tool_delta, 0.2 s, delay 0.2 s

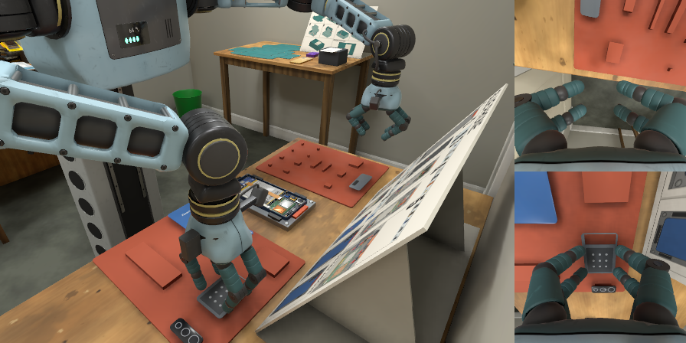R -54 372 311, 0 100 0, 75 0 -66, 39, tips 19 -28 131, 19 27 131, -19 27 131, -19 -28 131. L 283 338 723, 0 100 1, -86 -1 51, 36, tips 19 26 111, 19 -26 111, -19 -26 111, -19 26 111. Base. Camera 405, -1 51 86, 100 2 0

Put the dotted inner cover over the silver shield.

R499500508500500500499t500500500i500500500m500500500r500500500 L500500500500500500499t500500500i500501500m500500500r500500500 B500500500
